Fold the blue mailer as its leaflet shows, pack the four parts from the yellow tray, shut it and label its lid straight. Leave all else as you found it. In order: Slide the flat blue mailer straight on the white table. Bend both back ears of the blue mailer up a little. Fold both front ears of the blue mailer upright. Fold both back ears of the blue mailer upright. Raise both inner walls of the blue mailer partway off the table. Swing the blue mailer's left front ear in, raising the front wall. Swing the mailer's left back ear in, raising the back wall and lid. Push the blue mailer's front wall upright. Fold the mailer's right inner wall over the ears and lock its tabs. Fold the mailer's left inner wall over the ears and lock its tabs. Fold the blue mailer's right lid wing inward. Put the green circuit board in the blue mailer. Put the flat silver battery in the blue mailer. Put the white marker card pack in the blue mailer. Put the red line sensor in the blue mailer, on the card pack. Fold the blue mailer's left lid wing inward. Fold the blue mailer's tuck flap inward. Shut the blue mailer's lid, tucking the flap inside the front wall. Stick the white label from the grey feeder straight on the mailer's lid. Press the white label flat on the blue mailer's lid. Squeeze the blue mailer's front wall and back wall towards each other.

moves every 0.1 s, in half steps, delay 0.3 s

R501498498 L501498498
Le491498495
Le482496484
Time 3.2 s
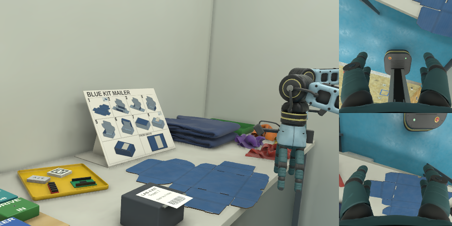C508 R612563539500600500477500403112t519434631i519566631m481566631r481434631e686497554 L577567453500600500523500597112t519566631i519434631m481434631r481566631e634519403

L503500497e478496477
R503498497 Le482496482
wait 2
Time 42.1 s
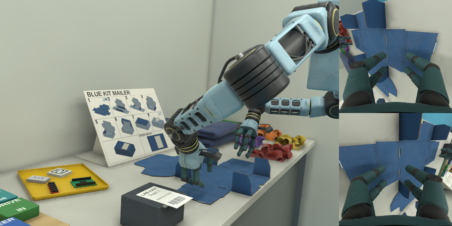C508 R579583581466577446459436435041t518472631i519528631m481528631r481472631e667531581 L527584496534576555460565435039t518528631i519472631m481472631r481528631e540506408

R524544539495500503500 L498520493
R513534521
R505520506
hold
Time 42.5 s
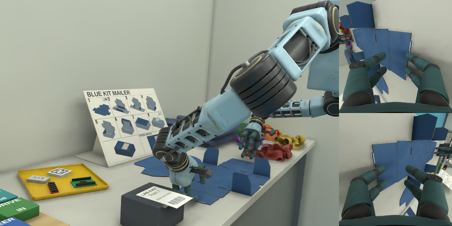C508 R586588593463571439464429440041t518472631i519528631m481528631r481472631e667529584 L522591489537570560463571440039t518528631i519472631m481472631r481528631e543509407

Lt501502500
R501500498500500500500t501499500 Lr500502500
hold
R501500496 Lt500503500r500503500
R498500493t500498500r500498500 L505500504
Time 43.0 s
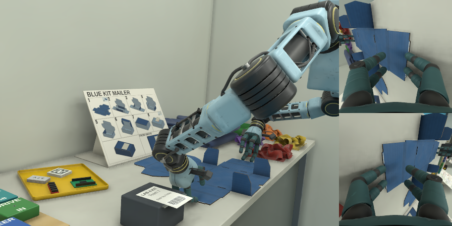C508 R586592595463571440464429439039t518473631i519528631m481528631r481473631e665529584 L522591489537571560463571440038t519527631i519472631m481472631r481527631e544510408

R495500488 L508500507
R493500488t500498501 L510500509
R495500488r500498501 L509500511r500503501
hold
R497504491 Lt500501501r500501501
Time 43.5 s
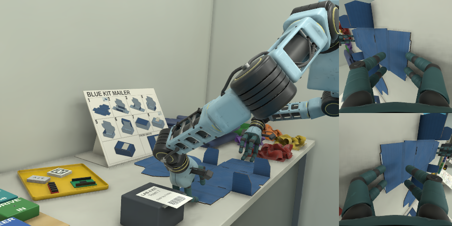C508 R586592594463571440464429439040t519472631i519528631m481528631r481472631e665530584 L523591489537571560463571440040t519528631i519472631m481472631r481528631e544510408

Rr500501500
L506504506t500499501
Rr500502500 Lr500499501
Rt499501500
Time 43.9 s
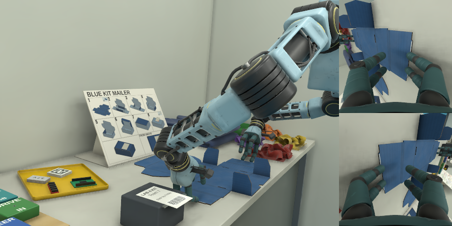C508 R586591593463571440463430439042t519471631i519528631m481528631r481470631e665530584 L523591490536572560462570439041t519530631i519472631m481472631r481530631e543510408

R497500491 L508502507t500499500
R496496493 L508496507t500499500
R498490493r500503500 L508490507r500499500
R498482493t500502500 L506482506t500498500r500498500
R499474491t500503500r500505500 L506476506t500497500r500496500
R499472491r500506500 L506472506t500496500
R499478491t500504500r500507500 L507478504t500495499r500494499
